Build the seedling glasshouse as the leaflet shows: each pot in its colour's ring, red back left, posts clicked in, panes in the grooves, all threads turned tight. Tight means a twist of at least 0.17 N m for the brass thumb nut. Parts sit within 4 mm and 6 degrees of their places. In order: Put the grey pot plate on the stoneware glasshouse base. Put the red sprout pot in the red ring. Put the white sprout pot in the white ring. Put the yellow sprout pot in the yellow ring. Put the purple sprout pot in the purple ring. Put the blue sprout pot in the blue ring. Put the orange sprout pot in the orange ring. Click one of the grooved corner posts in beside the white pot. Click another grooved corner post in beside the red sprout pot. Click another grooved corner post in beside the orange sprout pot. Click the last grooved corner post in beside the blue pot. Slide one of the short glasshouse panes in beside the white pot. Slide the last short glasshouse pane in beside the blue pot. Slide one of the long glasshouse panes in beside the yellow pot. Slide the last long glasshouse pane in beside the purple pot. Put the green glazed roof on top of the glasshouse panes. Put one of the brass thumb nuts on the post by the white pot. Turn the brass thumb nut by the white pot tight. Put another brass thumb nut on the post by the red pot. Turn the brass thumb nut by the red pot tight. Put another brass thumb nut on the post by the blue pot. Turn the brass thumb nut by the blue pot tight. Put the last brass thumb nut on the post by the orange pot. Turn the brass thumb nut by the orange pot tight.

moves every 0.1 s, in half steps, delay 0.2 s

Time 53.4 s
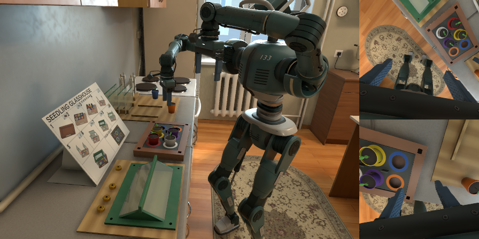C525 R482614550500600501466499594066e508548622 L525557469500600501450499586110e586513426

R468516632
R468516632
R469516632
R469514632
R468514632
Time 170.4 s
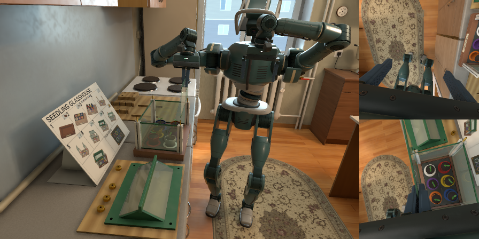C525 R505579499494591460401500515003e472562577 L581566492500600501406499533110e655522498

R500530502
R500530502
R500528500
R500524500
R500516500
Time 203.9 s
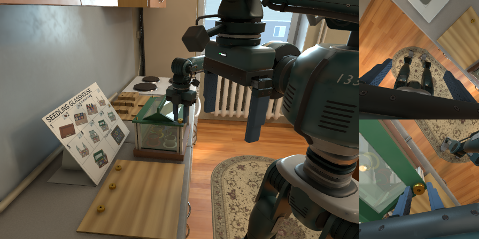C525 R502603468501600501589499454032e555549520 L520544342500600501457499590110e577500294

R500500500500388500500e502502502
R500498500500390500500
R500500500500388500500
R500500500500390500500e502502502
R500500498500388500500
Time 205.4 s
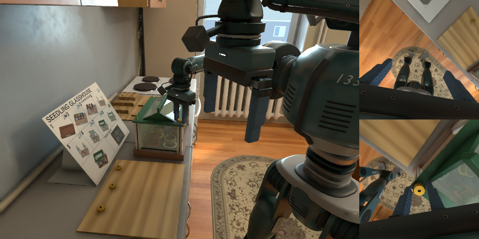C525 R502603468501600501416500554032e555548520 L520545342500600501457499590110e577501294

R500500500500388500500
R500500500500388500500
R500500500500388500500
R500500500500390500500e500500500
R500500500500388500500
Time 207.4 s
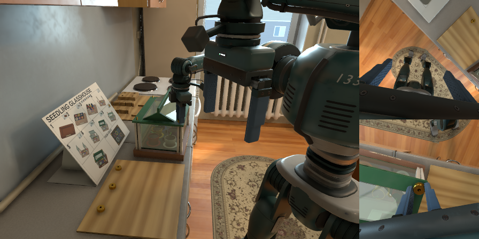C525 R502603468501600501516501401024e555547520 L520545342501600501457499590110e577500294

R500498500500614500500
R500498500500614500500
R500498500500612500500e500502500
R500498500500614500500
R500498500502614500500
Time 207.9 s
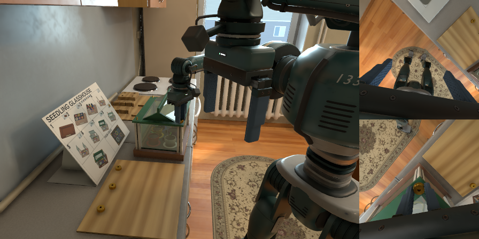C525 R502603468501600501423501436024e555547520 L520544342500600501457499590110e577501294

R500498500502614500500e500504500
R500498500500614502500
R500498500500614500500
R500498500500612500500e500500500
R500498500502612500500
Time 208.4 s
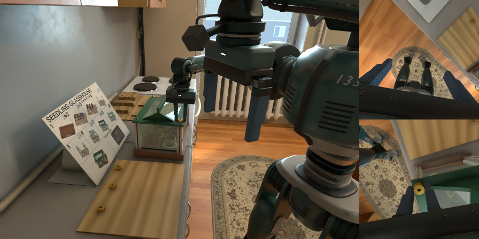C525 R502603468501600500406501535024e555548520 L520544342500600501457499590110e577501294

R500498500502614500500e498506498
R500498500500614500500
R500498500500612502500
R500498500502612500500
R500498500500612500500e500502500
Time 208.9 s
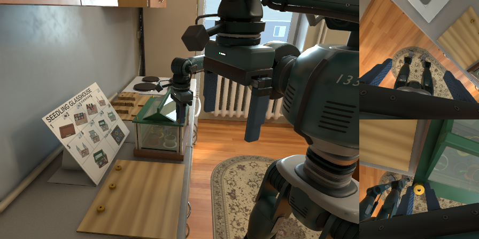C525 R502603468501600500484500599024e555548520 L520544342500600501457499590110e577500294

R500498500500614500500
R500498500502612500500
R500498500502614500500e498504498
R500498500502614500500
R500498500502612500500
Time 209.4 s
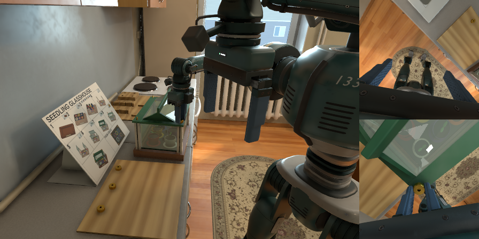C525 R502603468501600501577499564024e555548520 L520544342500600501457499590110e577501294

R500498500500612500500e500500500
R500498502500610500500
R500498502500590500500
R500498500500566500510e500506498
R500498500502536500509
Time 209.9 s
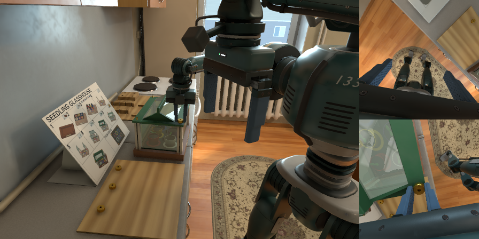C525 R502603468501600500595499469024e555548520 L520545342500600501457499590110e577501294

hold
hold
R500500500500492500500
R500500500498454500500
R500500500498412500500
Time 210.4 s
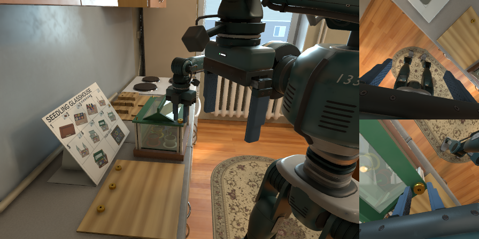C525 R502603468501600501586500449033e555549520 L520545342500600501457499590110e577500294

R500500500500392500500
R500500500500390500500e500502500
R500500500500388500500
R500500500500388500500
R500500500500388500500e500500500
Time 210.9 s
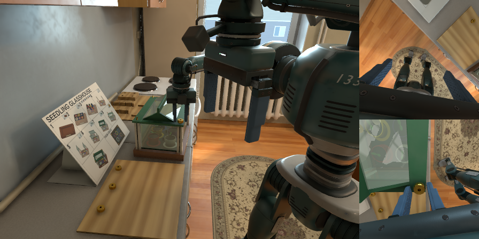C525 R502603468501600501595499530033e555548520 L520545342500600501457499590110e577501294

R500500500500390500500
R500500500500388500500
R502500500500388500500e500498500
R500500500500390500500
R500500500500388500500e500506498
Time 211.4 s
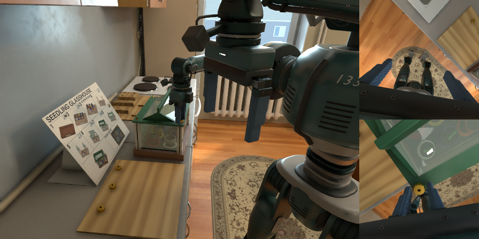C525 R502603468501600501524499597033e555548520 L520544342500600501457499590110e577501294

R500500500500386500500
R500500500500388500500
R500500500500390500500
R500500500500388500500e500500500
R500500500500388498500
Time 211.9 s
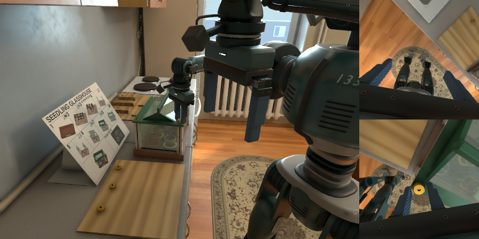C525 R502603468501600501429500570033e555547520 L520544342500600501457499590110e577500294

R500500500500388498500
R500500500498390500500e502504498
R500500500500390500500
R500500500500388500500
R500500500500388500500
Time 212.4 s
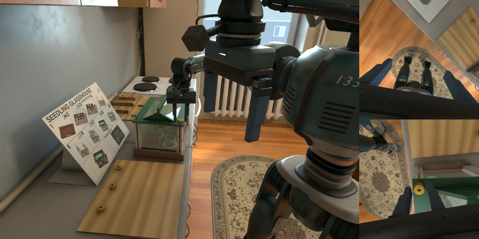C525 R502603468501600501403501475033e555548520 L520544342500600501457499590110e577500294

R500500500500388500500e500504498
R500500500500388500500
R500500500500390498500
R500500500500388498500
R500500500500388500500e500500500
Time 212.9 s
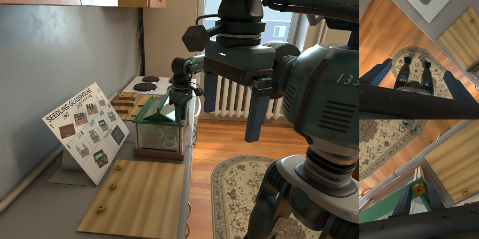C525 R502603468501600501472501404033e555547520 L520544342500600501457499590110e577500294

R500500500500396500500
R500500500500434500500
R500500500500476500500
hold
hold
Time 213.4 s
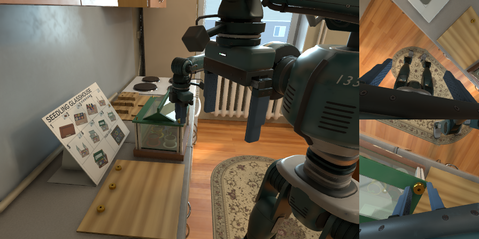C525 R502603468501600501550500413033e555547520 L520544342500600501457499590110e577501294

R500500502500516500468
R500500502500536500500
R500500500500568500500e502508500
R500500500500596500500
R500500500500610500500
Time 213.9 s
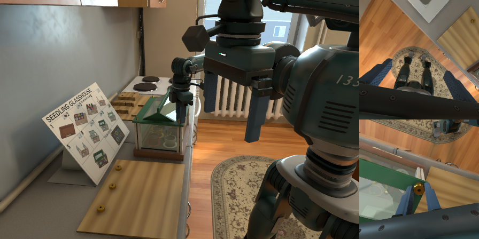C525 R502603468501600501533501406024e555547520 L520544342500600501457499590110e577500294

R500500500500614500500
R500500500500614500500e502502502
R500500502500612500500
R500500502500612500500
R500500502500614500500e502504500
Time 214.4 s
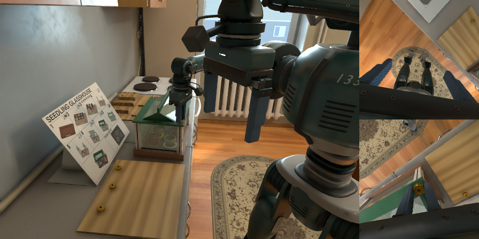C525 R502603468501600501437501422023e555547520 L520545342500600501457499590110e577501294

R500500502500612500500
R500500502500614500500
R500500502500614500500e500500498
R500500502502614500500
R500500502502612500500e500506500
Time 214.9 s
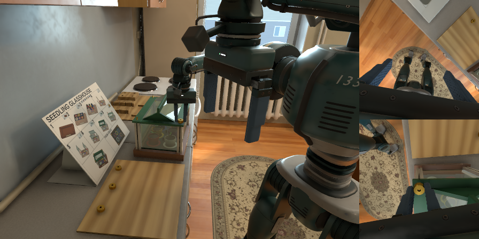C525 R502603468501600500401501515023e555548520 L520544342500600501457499590110e577501294

R500500502500612500500
R500500502500612500500
R500500502500614500500
R500500502500614500500e500506498
R500500502500612498500
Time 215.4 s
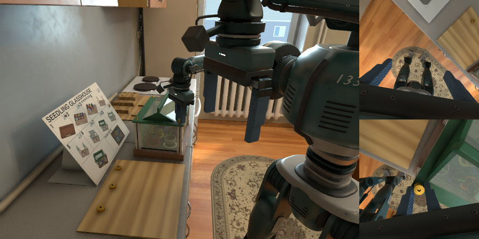C525 R502603468501600500463500593023e556548520 L520545342500600501457499590110e577500294

R500500502500612498500
R500500500502612500500
R500500500502612500500e498502500
R500500502500612500500
R500500502500614500500
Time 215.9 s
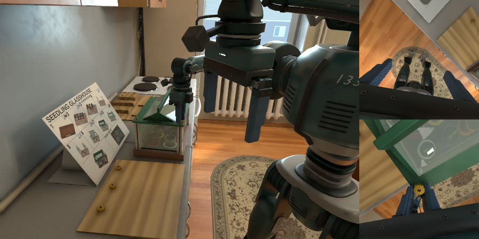C525 R502603468501600500561499579023e555548520 L520544342500600501457499590110e577501294

R500500500500614498500e498502498
R500500500500612498500
R500500500500610500500
R500500500500592500500
R500500500500566498510e498506498
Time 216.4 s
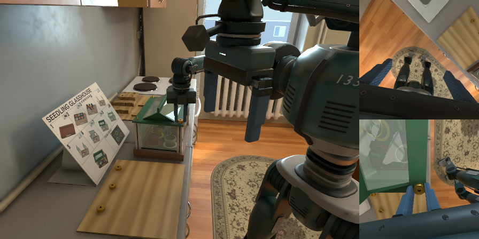C525 R502603468501600500599499487023e556548520 L520544342500600501457499590110e577501294

R500500500500534498509
R500500500500512500500
hold
R500500500500492500500
R500500500500454500500
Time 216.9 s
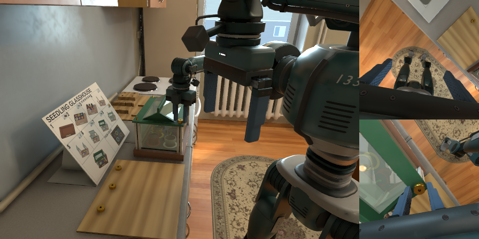C525 R502603468501600500586499449032e555549520 L520544342500600501457499590110e577501294

R500500500500412500500
R500500500500392500500
R500500500500388500500e500502500
R500500500500390500500
R500500500500390500500
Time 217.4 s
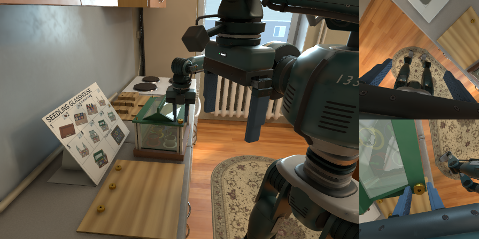C525 R502603468501600500599499510032e555548520 L520544342500600501457499590110e577501294

R500500500500388500500e500500500
R500500500500388500500
R500500500500388500500
R500500500500390500500e502500502
R500500500498390500500
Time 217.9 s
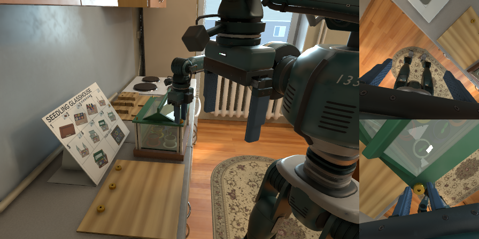C525 R502603468501600501542499591032e555548520 L520544342500600501457499590110e577501294

R500500500498388500500
R500500500500388500500e500502500
R500500500500388500500
R500500500500388500500
R500500500500388500500
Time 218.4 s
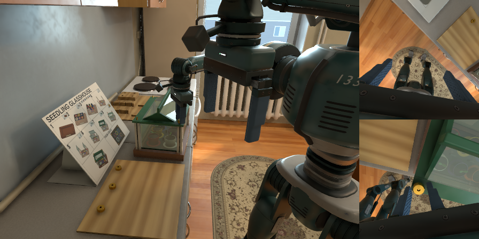C525 R502603468501600501445500583032e555548520 L520545342500600501457499590110e577501294

R500500500500388500500e502502502
R500500500498388500500
R500500500498388500500
R500500500500388500500e500500500
R500500500500388500500
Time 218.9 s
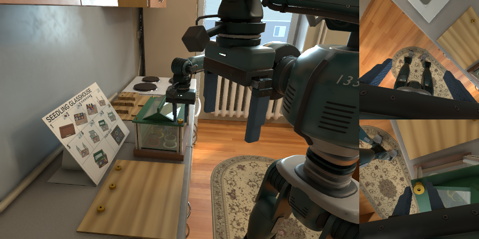C525 R502603468501600500400501495032e555547520 L520544342500600501457499590110e577501294

R500500500500388500500
R500500500500388500500e500502500
R500500500500390500500
R500500500500388500500
R500500500500388500500
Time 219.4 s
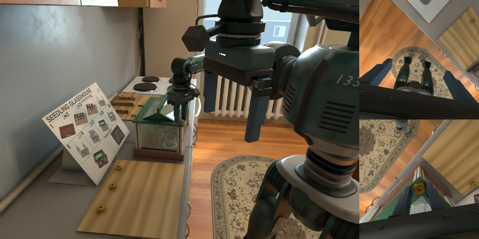C525 R502603468501600500453501412032e555548520 L520545342500600501457499590110e577501294

R500500500500388500500e502502502
R500500500500398500500
R500500500500436500500
R500500500500474500500
hold
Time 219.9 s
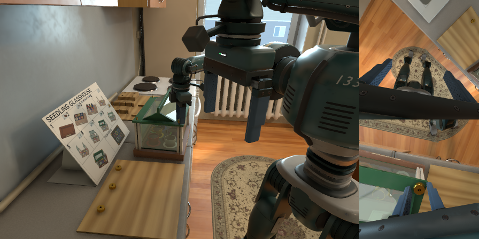C525 R502603468501600501546500411032e555547520 L520544342500600501457499590110e577501294

hold
R500500500500516500468
R500500500500538500500
R500500500500570500500e502506500
R500500500500596500500
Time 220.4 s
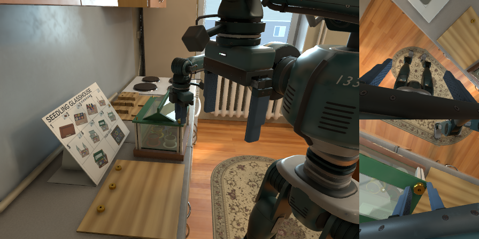C525 R502603468501600501543500410027e555547520 L520544342500600501457499590110e577501294

R500500500500610500500
R500500500500612500500
R500500500500614500500e500506498
R500500500500614500500
R500500500500614500500
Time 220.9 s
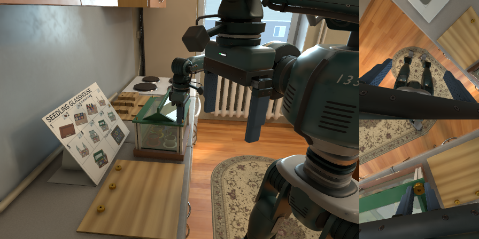C525 R502603468501600500455501411024e555548520 L520545342500600501457499590110e577500294

R500500500500612500500
R500500500500614500500e500502500
R500500502500612500500
R500500502500614500500
R500500500500612500500e500502500
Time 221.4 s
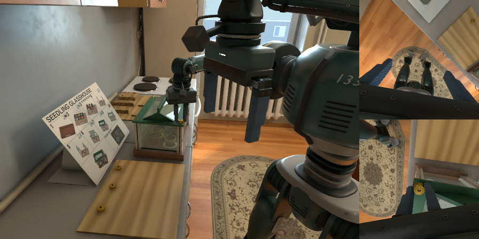C525 R502603468501600500400501494024e555548520 L520545342500600501457499590110e577501294

R500500500500612500500
R500500502500612500500
R500500502500614500500e502502500
R500500500500614500500
R500500500500614500500e500506500
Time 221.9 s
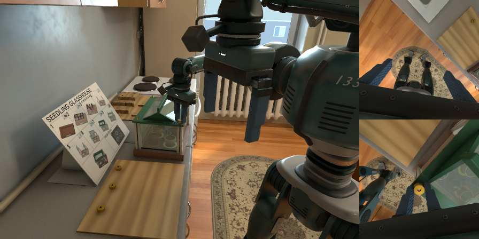C525 R502603468501600501444500583024e555548520 L520544342500600501457499590110e577501294

R500500500500612500500
R500500500500612500500
R500500500500612500500
R500500500498612500500e502504500
R500500500498612500500
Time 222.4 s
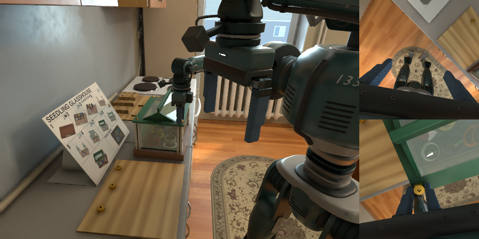C525 R502604468501600501545499590024e555548520 L520544342500600501457499590110e577501294

R500500500500614500500
R500500500500614500500e502506500
R500500500500614500500
R500500500500610500500
R500500500500592500500
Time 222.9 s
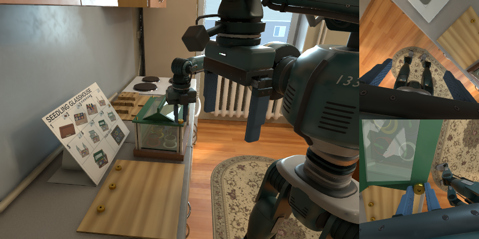C525 R502604468501600501600499507024e555549520 L520544342500600501457499590110e577500294

R500500500500566500510
R500500500500534500508
R500500500500512500500
hold
R500500500500492500500
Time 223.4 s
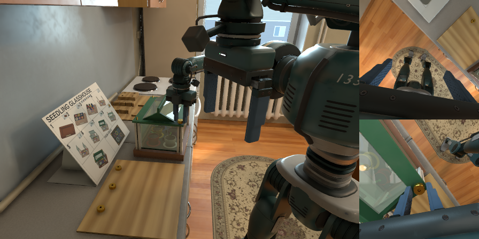C525 R502604468501600501586499448032e555548520 L520544342500600501457499590110e577500294

R500500500500458500500e502506502
R500500500500420500500
R500500500500402500500
R500500500500396500500e500500500
R500500500500396500500
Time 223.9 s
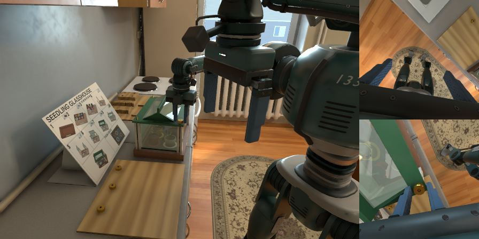C525 R502604468501600501599499484032e555548520 L520544342500600501457499590110e577501294

R500500500500398500500
R500500500500398500500e502500502
R500500500500398500500
R500500500500398500500
R500500500500398500500e502500502
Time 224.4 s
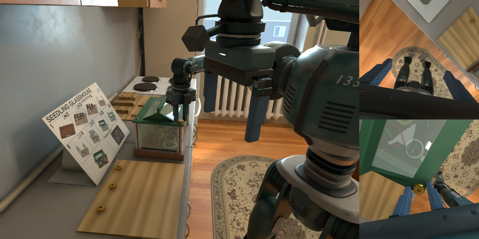C525 R502604468501600501570499572032e555548520 L520544342500600501457499590110e577501294

R500500500500398500500
R500500500500396500500
R500500500500396500500e502504500
R500500500498398500500
R500500500498398500500
